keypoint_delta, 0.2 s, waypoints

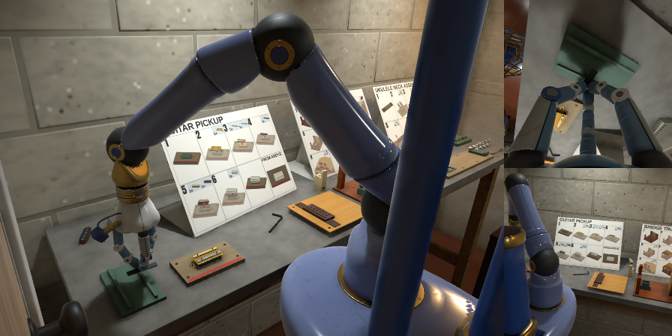R -223 468 615, -1 100 -1, -56 0 83, 2, tips 0 -11 147, 6 4 147, -6 4 146. Base. Camera 529, 1 38 92, 100 -2 0

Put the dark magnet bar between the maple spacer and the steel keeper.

R541494527500499503504500495t500505498i495496497m505496497 B500500500
